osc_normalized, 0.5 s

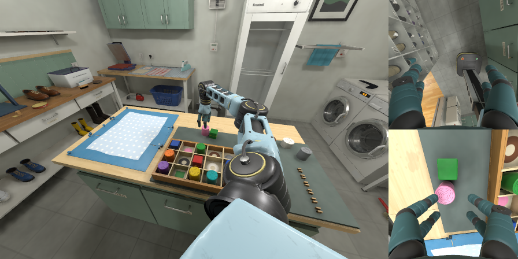R 400 -660 117, 0 2 -100, -22 98 1, 52, tips 19 -34 130, 19 34 131, -19 34 131, -19 -34 131. L 383 285 339, 0 0 -100, 0 -100 0, 112, tips 19 66 131, 19 -66 131, -19 -66 131, -19 66 131. Base. Head -57 38. Camera 99 -74 583, 42 -66 -62, -84 -54 0

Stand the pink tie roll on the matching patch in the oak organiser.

[-0.004, -0.054, -0.085, -0.008, -0.007, -0.011, 0.08, 0.000, 0.000, 0.000, 0.000, 0.000, 0.000, 0.000, 0.000, 0.000, 0.000, 0.000, 0.000, 0.000, 0.000, 0.000, 0.000, 0.000, 0.000, -1.00, 0.000, 0.000, 0.000, 0.000, 0.000, 0.000, 0.000, 0.000, 0.000, 0.000, 0.000, 0.000, 0.000, 0.000, 0.000, 0.000, 0.000]
